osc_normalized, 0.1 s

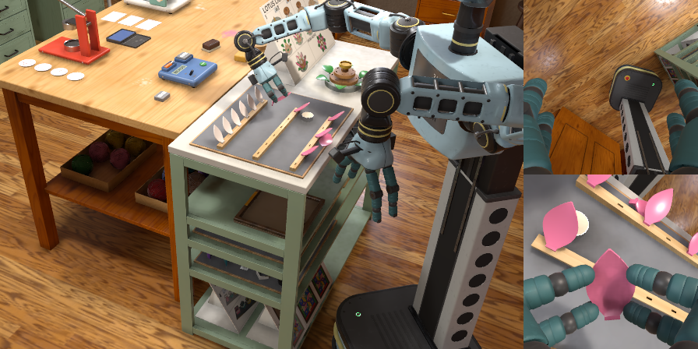R 358 -440 950, -48 43 -77, 23 90 36, 23, tips 19 -19 108, 19 19 108, -19 18 108, -19 -18 108. L 431 348 1190, 0 0 -100, 24 -97 0, 112, tips 19 66 131, 19 -66 131, -19 -66 131, -19 66 131. Base. Camera 876 1212 1918, -22 -78 -59, -97 25 3

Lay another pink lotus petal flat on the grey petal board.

[-0.018, 0.071, -0.011, -0.063, 0.119, -0.122, 0.66, 0.000, 0.000, 0.000, 0.000, 0.000, 0.000, 0.000, 0.000, 0.000, 0.000, 0.000, 0.000, 0.000, 0.000, 0.000, 0.000, 0.000, 0.000, -1.00, 0.000, 0.000, 0.000, 0.000, 0.000, 0.000, 0.000, 0.000, 0.000, 0.000, 0.000, 0.000, 0.000, 0.000, 0.000]
